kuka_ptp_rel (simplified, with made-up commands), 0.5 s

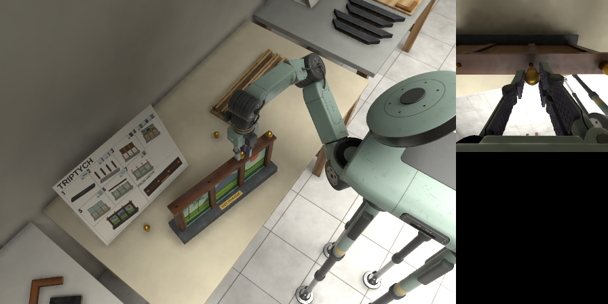R joints 33 119 -56 107 -50 109 103, 525 194 260, 0 0 -100, -23 -97 0, 21. Torso joints 608. Base. Camera 154 764 1360, 32 -42 -85, -80 -60 0

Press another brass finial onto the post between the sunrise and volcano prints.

PTP_REL {A1 -0.04, A2 -0.22, A3 -0.47, A4 -0.02, A5 -0.41, A6 -0.22, A7 -0.33}
GRIP(11.7)
